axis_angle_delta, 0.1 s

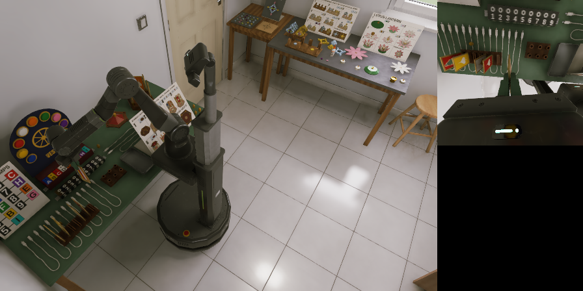R 309 449 306, 0 0 -100, 17 -99 0, 3. Base. Camera -686 750 1469, 33 -53 -78, -84 -54 1

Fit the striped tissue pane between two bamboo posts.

position: 3.1 -5.6 0.5; rotation: -0.01 0.00 1.00 6.5; gripper: 0.0
base: 0.0 0.0 0.0
